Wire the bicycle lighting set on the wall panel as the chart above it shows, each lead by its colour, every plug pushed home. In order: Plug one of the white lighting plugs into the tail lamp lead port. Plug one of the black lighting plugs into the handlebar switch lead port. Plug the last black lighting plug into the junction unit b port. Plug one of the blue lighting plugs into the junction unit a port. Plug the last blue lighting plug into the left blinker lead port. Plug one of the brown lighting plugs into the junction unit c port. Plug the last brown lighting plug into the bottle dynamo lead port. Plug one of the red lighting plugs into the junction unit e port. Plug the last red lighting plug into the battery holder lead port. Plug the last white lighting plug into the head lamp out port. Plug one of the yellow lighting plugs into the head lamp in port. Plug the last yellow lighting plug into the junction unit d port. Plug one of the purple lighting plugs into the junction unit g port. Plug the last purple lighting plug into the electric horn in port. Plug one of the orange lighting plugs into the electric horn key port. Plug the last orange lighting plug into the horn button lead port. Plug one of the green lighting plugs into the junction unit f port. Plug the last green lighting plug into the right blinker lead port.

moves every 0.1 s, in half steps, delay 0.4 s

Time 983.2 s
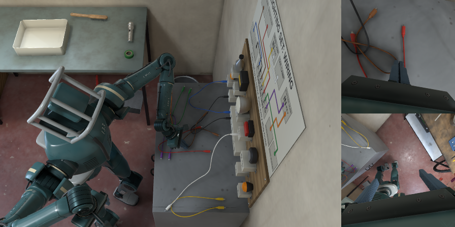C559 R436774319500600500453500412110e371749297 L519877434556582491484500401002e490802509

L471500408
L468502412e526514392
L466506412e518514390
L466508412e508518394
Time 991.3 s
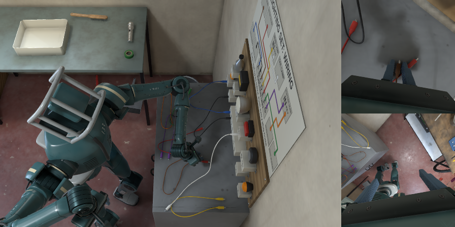C559 R436774319500600500453500412110e371749297 L534879423550582527547500412020e507809478

hold
L500506500501500502480
hold
hold
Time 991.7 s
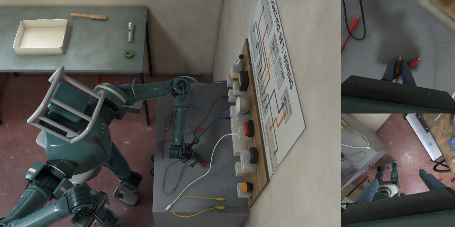C559 R436774319500600500453500412110e371749297 L533879422551582527547500412020e507808477

hold
hold
hold
L497484499498502501500
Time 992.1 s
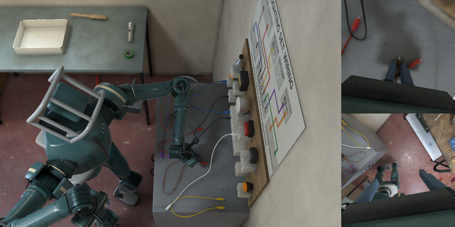C559 R436774319500600500453500412110e371749297 L533879423550582528548501412011e507808477

L494462502498504501500
L501434515499510498500
L510420530499514498500
L524418547500520500500e474454579
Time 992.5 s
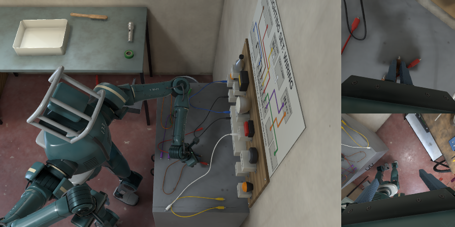C559 R436774319500600500453500412110e371749297 L533879423550582528547501412011e507808477

L537426559500524500500
L544438567502528499500
L548448572501530497500
L551462576499532498500
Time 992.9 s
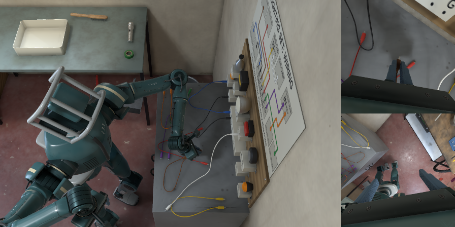C559 R436774319500600500453500412110e371749297 L535863428553582522538500407011e503801489

L556476576499532498500
L565494567501528497500
L572510551501522497500
L567520530500514500500
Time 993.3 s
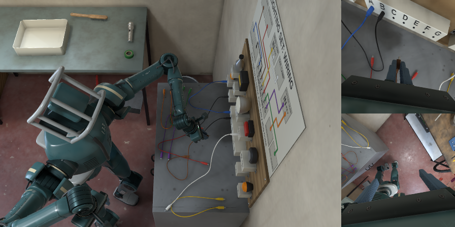C559 R436774319500600500453500412110e371749297 L542853441556582512520500402011e494797504

L553520514500506500500
L534514501
L518508498
hold
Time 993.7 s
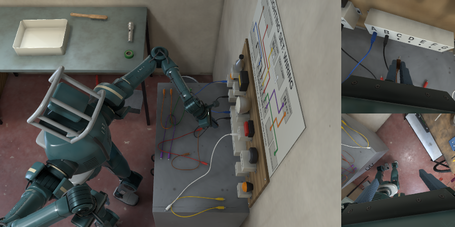C559 R436774319500600500453500412110e371749297 L557853456557582500501500400011e483799516

hold
L500500500
hold
hold
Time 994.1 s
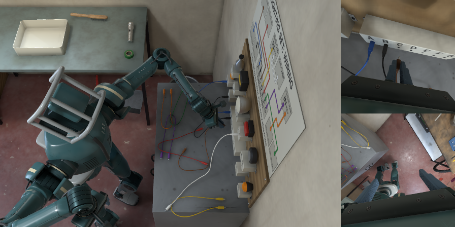C559 R436774319500600500453500412110e371749297 L562855456557582500501500400011e485799514

hold
hold
L512498504
L522498509
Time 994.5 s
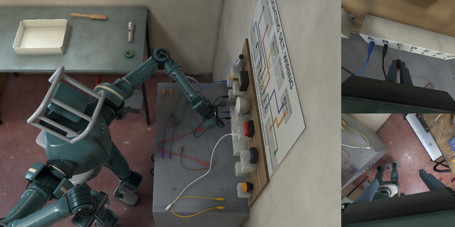C559 R436774319500600500453500412110e371749297 L562855456557582500501500400011e485799514

L526498508
L522498503
L521498499
L523500499
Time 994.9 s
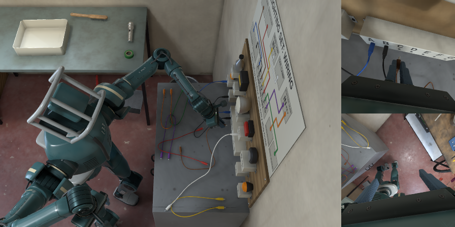C559 R436774319500600500453500412110e371749297 L564855457557582500500500400011e485799514

Re500500500 L527502499e513492487
L532500500
L527500499
L521502499501500496500
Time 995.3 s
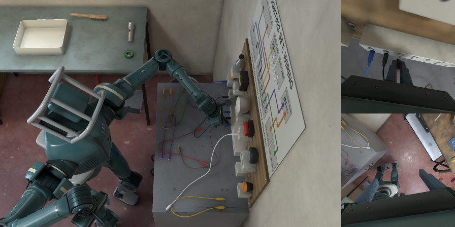C559 R436774319500600500453500412110e371749297 L568855457556583500501500400011e488799512

hold
hold
L509500501
L503500501499500496511
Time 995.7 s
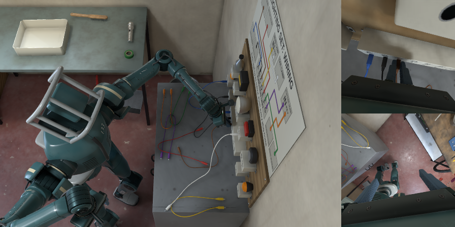C559 R436774319500600500453500412110e371749297 L570855457555583500501500400011e489798510

L500500500
L500500500
hold
L496496501
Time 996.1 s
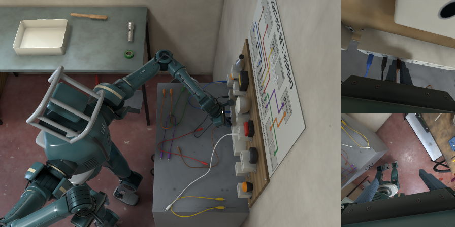C559 R436774319500600500453500412110e371749297 L570855457556583500500500400012e489798511

L479482501500502500500
L458464500500504500500
L425452496499516498500
L400452492500530500500
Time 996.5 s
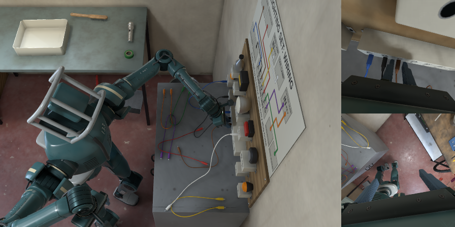C559 R436774319500600500453500412110e371749297 L570855457557582500500500400022e488798511

L393466484502546499500
L397482476500560500500
L402492472500568500500
L406496473500568500500
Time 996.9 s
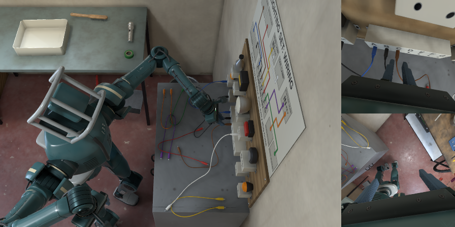C559 R436774319499600500453500412110e371749297 L559847457557582495492500400022e483798516

L409498474500568500500e445516523
L415500474500570500500e454516520
L426500475500570500500e468512513
L437502477500568500500e485506505
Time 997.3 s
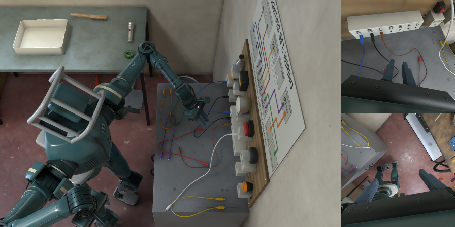C559 R436774319499600500453500412110e371749297 L538843451550582473452500412022e468800526

L448502478500568500500
L452504478500568500503
L453506480500568500500
L453506480500570500500
